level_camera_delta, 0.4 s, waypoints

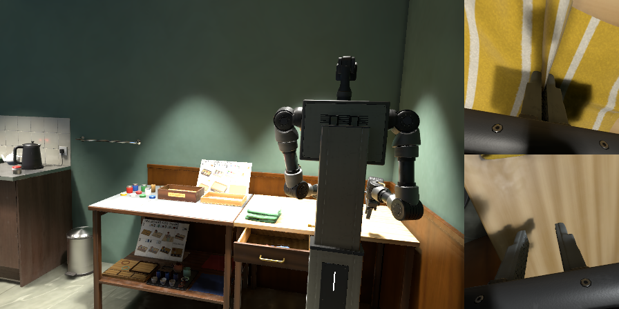R 780 517 1754, 4 92 38, 24 -38 90, 34. L 589 608 1863, 3 99 13, 97 0 -23, 3. Base. Camera 1423, 0 12 99, 100 -3 0

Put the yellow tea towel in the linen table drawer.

R500501501501500500500 L498500500500500500497 B500500500
